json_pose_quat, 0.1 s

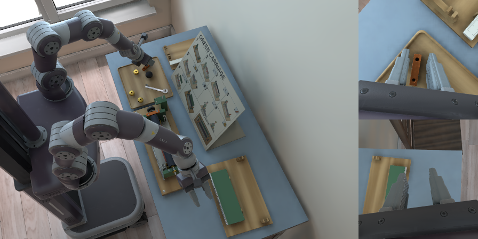R 434 -429 253, 13 -58 -80, -98 -21 0, 38. L 472 350 35, 42 26 -87, 51 -86 -1, 32. Base. Camera 266 -747 1474, 14 45 -88, 94 -34 -2
{"right": {"position": [0.434, -0.429, 0.253], "rotation": [0.198, 0.740, -0.595, 0.245], "gripper": 0.038}, "left": {"position": [0.472, 0.350, 0.035], "rotation": [0.071, -0.933, -0.257, -0.242], "gripper": 0.032}, "base": [0.000, 0.000, 0.000]}

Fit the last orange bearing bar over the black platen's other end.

{"left": {"position": [0.473, 0.351, 0.022], "rotation": [0.071, -0.932, -0.257, -0.244]}}
